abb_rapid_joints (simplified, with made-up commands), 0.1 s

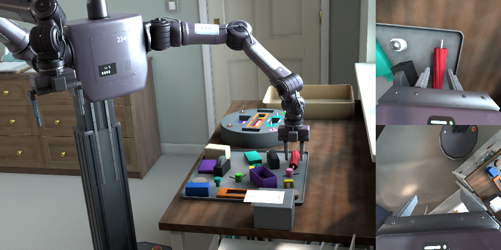R joints -9 134 22 119 -72 41 138, 399 -314 400, 0 0 -100, 0 100 0, 110. L joints 83 61 -122 64 -53 12 46, 468 518 31, 0 0 -100, 79 61 0, 43. Torso joints 759. Base. Camera 1628 -737 778, -78 53 -33, 58 81 -9
T_ROB_R: MoveAbsJ [-9.2,134.0,22.0,118.7,-72.4,41.1,137.8], v10, fine, tool0;
T_ROB_R: g_MoveTo 110.0;
T_ROB_L: MoveAbsJ [82.5,61.0,-121.8,64.2,-53.0,12.1,46.4], v10, fine, tool0;
T_ROB_L: g_MoveTo 43.0;
Set_torso [758.7];
Set_base [0.0,0.0,0.0];

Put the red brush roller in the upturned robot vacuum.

T_ROB_L: MoveAbsJ [82.0,60.7,-121.7,63.8,-52.6,12.2,46.4], v30, fine, tool0;
